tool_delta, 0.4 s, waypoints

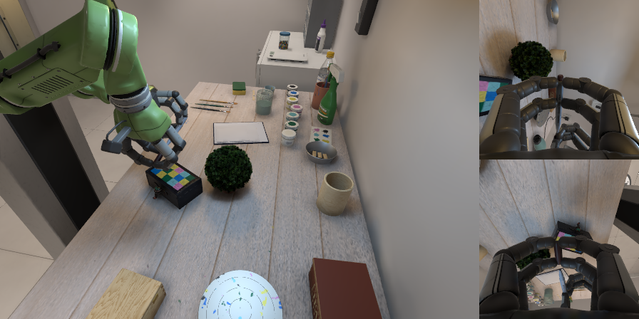R -162 336 407, 4 98 19, -96 -1 29, 3, tips 19 -12 129, 18 7 129, -18 9 130, -18 -10 130. L -129 324 542, 92 36 -17, 36 -93 -6, 4, tips 18 11 130, 18 -9 130, -18 -10 130, -18 11 130. Camera 533, 1 63 78, 100 -2 0

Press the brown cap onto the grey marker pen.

R493500500499498499497t500507496i500487491m500485491r500515490 L500500500500500500496t500493495i500514491m500514491r500485491
